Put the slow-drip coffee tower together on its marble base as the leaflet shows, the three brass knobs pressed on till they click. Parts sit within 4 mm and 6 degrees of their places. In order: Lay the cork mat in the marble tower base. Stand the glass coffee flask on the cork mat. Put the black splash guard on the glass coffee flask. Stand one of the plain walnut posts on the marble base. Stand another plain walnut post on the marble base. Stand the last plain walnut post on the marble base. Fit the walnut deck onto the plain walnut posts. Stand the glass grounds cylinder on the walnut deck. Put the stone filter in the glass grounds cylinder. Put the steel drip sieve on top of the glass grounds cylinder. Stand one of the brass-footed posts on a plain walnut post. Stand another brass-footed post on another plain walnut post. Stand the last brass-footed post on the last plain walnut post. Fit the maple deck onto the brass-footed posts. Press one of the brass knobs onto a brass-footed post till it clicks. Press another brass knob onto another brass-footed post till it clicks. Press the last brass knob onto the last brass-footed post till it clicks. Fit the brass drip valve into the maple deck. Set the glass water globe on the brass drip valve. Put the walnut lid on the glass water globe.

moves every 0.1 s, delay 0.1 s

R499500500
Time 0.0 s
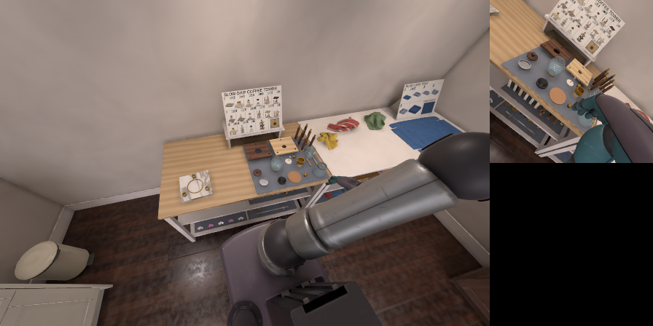C553 R607681333500600500471500596096t515488623i521606624m504606625r487607622l472604602e580554282

B502497500
B505489500
B511477500
B517466500
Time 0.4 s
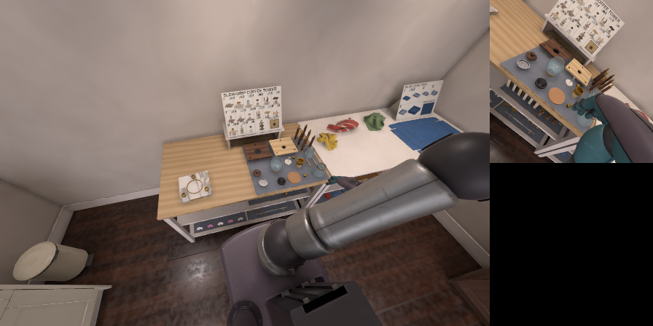C553 R607680333500600500471500596096t515488623i521606624m504606625r487607622l472604602e581554283

B522456500
B525449500
B527443500
B528441500
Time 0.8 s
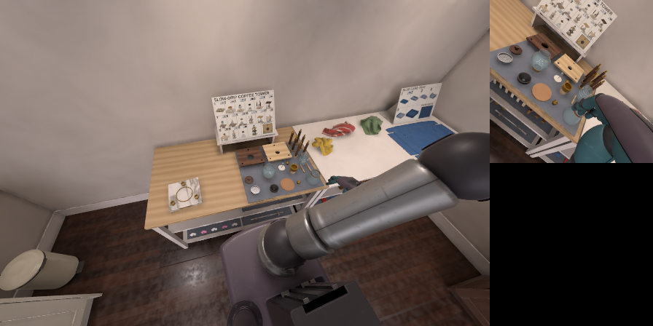C553 R607681333500600500471500596096t515488623i521606624m504606625r487607622l472604602e580554282

B529440500
B528443500
R499499499 B526447500
B522453500
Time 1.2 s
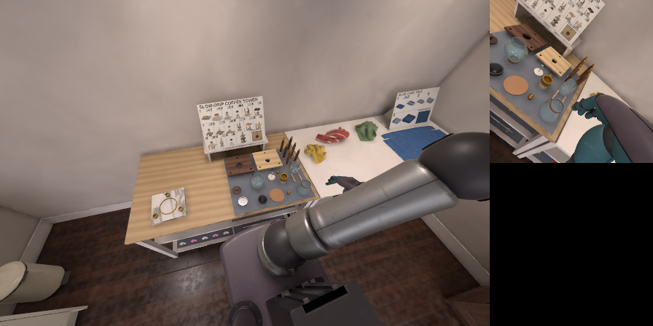C553 R607681332500600500471500596096t515488623i521606624m504606625r487607622l472604602e579554282

B518461500
B514472500
B509483500
hold
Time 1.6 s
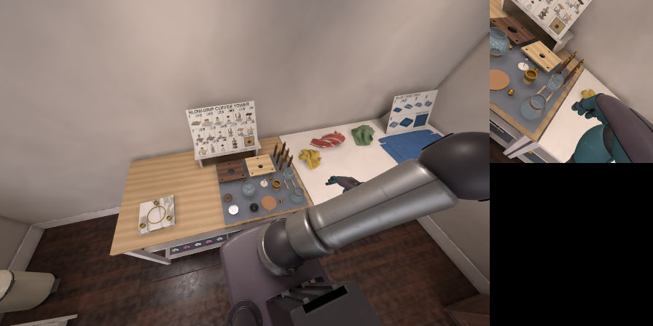C553 R606681332500600500471500596096t515488623i521606624m504606625r487607622l472604602e578554281

hold
hold
hold
hold
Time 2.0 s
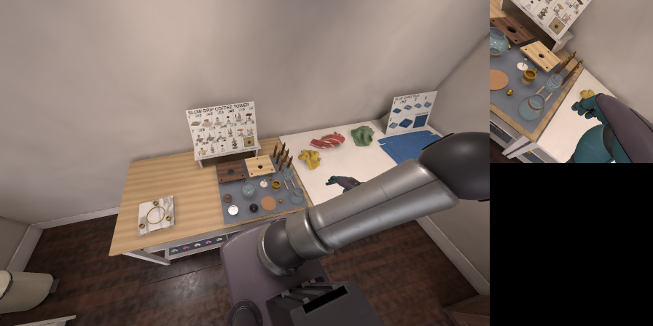C553 R607681333500600500471500596096t515488623i521606624m504606625r487607622l472604602e580554282

hold
hold
hold
R499501499
R499506500e500506500
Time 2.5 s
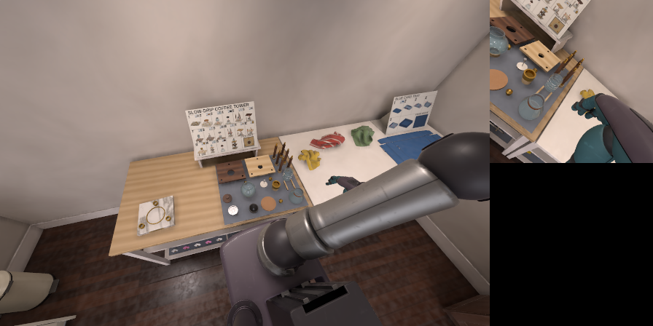C553 R607681332500600500471500596096t515488623i521606624m504606625r487607622l472604602e580554282

R499515500e500515500
R499524500e501524500
R499529500e502529500
R499531499e503530501
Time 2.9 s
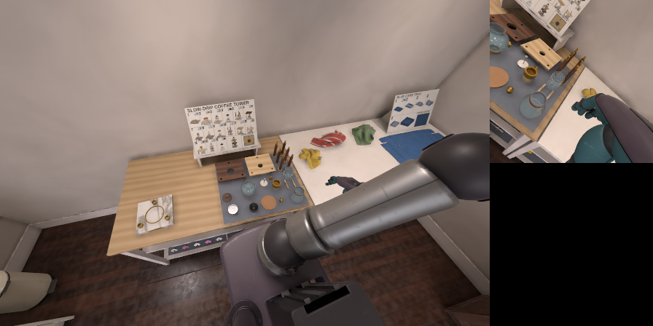C553 R607682333500600500471500596096t515488623i521606624m504606625r487607622l472604602e580555282

R500528499e501528500
R499521499e496523500
R499511500e496514499
R499503500
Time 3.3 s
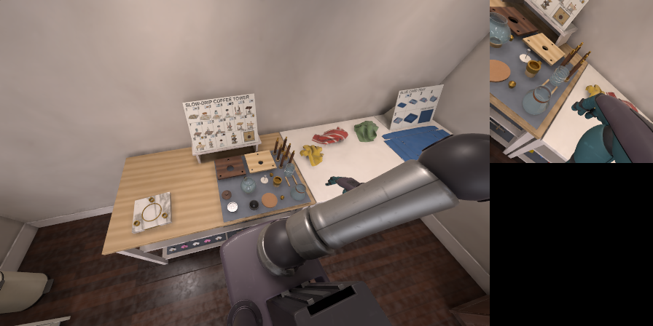C553 R607681332500600500471500596096t515488623i521606624m504606625r487607622l472604602e580554282

hold
hold
hold
hold
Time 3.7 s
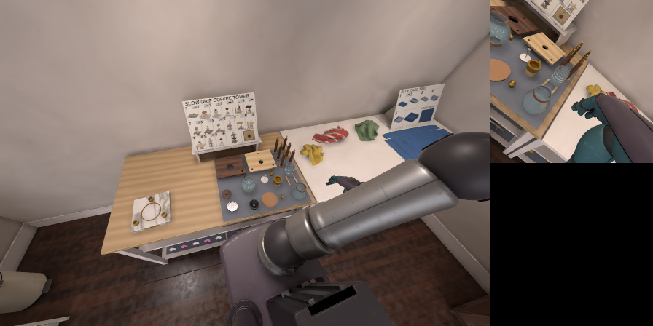C553 R607681333500600500471500596096t515488623i521606624m504606625r487607622l472604602e580554282

Rr500497501
Ri501500500m501500500r500476499l501488505
Ri502500500m502500500r501442481l504457504
Ri502500500r502442455l507438480
Rr502465452l505452456
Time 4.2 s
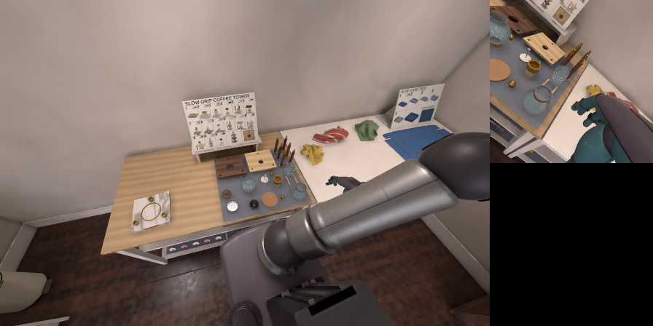C553 R607681333500600500471500596096t515488623i523605624m505606625r488560611l474572608e580554282

Rr501491470l502481458
Rr501499490l500499480
hold
R497501500500499500500r500501495l501501496
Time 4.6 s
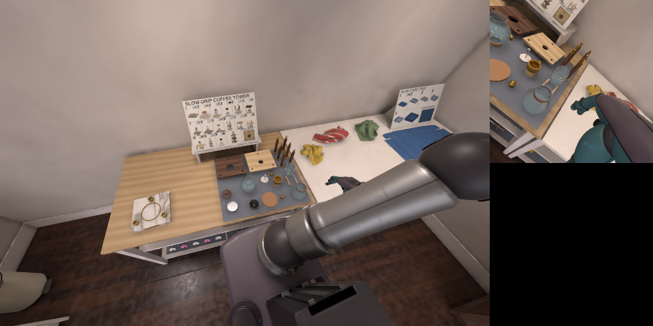C553 R607681333500600500471500596096t515488623i523606624m506606625r490540571l478538563e580554282

R492503501500497500500
R483507503500494500500r500500498l501500498
R471512506500489500500r500500499
R459518508500485500500
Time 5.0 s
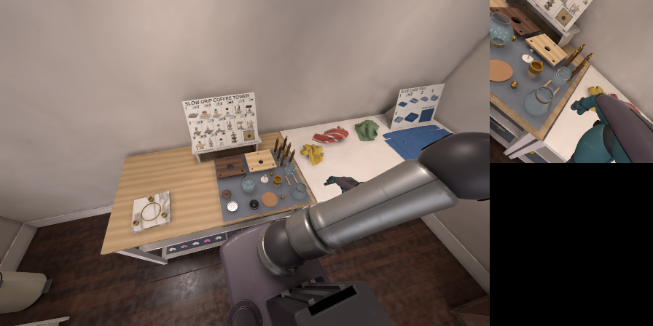C553 R603683334500600500466500594096t515488623i523606624m506606625r490540567l479539560e580555283

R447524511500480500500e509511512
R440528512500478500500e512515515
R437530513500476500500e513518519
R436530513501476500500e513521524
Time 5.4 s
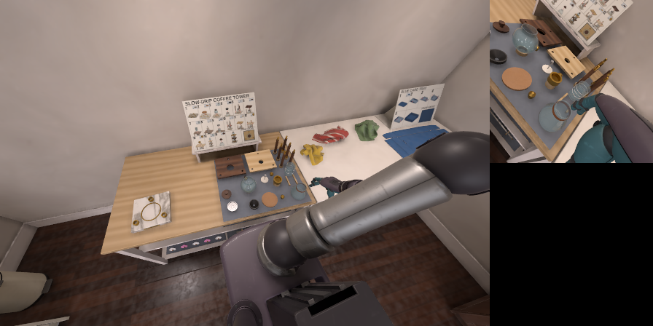C553 R584691338500600500444500583096t515488623i523606624m506606625r490540566l479539560e584559288

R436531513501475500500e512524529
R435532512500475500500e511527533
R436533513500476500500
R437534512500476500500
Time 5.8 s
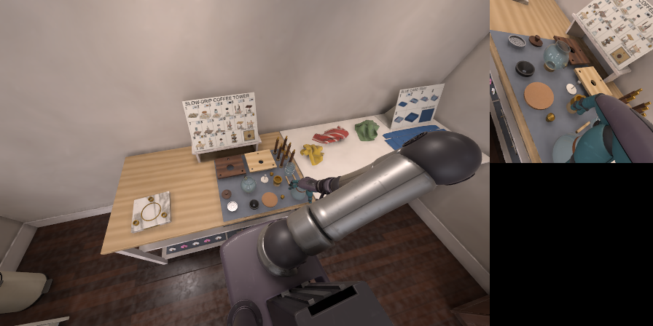C553 R566701343500600500425500566096t515488623i523606624m506606625r490540566l479539560e588568298

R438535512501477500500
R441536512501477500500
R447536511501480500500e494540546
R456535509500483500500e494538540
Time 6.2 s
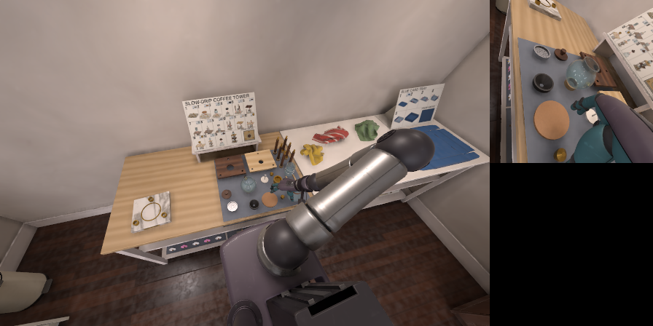C553 R544715348500600500409500541096t515488623i523606624m506606625r490540566l479539560e588581314

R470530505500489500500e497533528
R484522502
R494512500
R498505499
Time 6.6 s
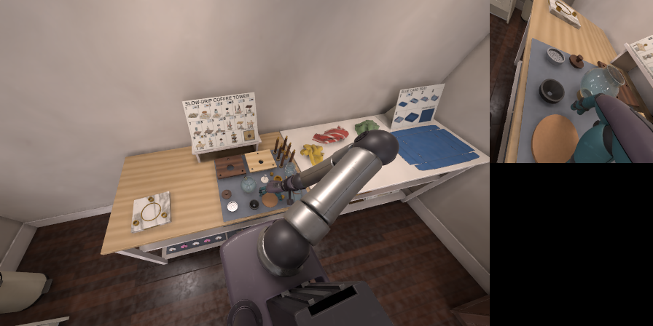C553 R536723350500600500405500532096t515488623i523606624m506606625r490540566l479539560e588590322

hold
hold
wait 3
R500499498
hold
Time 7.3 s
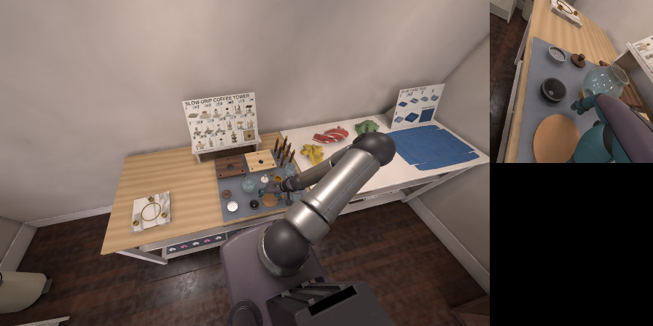C553 R536724350500600500405500532096t515488623i523606624m506606625r490540566l479539560e588591322

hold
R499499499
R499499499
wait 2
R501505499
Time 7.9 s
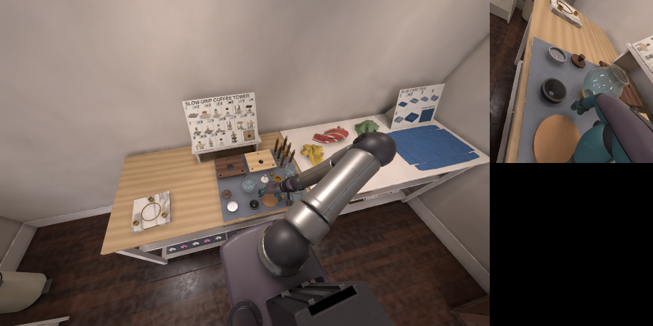C553 R536723350500600500405500532096t515488623i523606624m506606625r490540566l479539560e588590322

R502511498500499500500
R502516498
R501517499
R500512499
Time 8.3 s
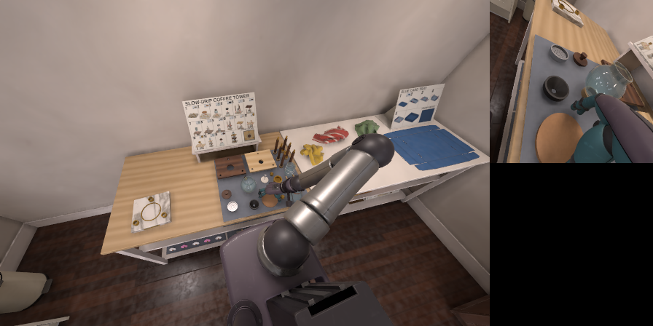C553 R537727349500600500405500531096t515488623i523606624m506606625r490540566l479539560e589595323

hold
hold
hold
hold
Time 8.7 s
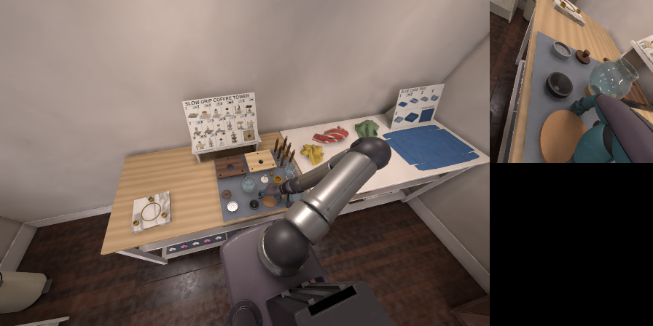C553 R536729349499600500405499531096t515488623i523606624m506606625r490540566l479539560e589596323

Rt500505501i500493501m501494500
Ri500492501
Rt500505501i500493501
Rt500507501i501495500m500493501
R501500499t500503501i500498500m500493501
